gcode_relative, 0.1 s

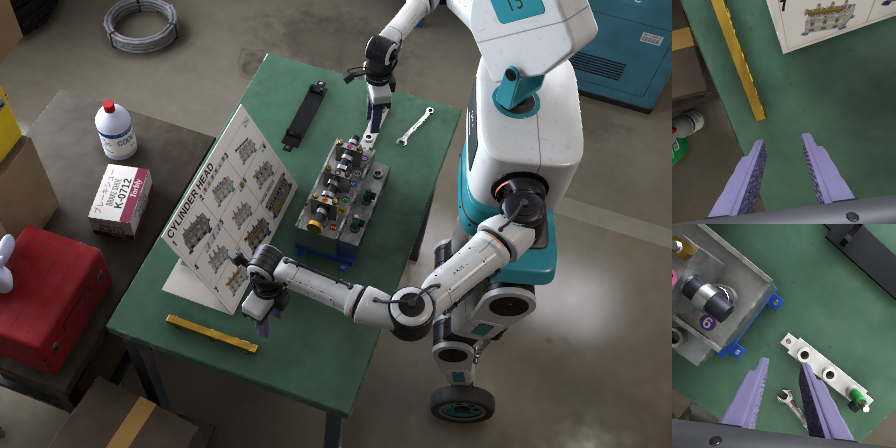R 355 -245 922, 0 1 -100, 26 -97 -1, 38. L 550 376 920, -1 0 -100, -43 -90 1, 45. Base. Camera 401 1168 2517, 1 -56 -83, -100 -8 4

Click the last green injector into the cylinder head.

M100 (base) 0.0 0.0 -0.1
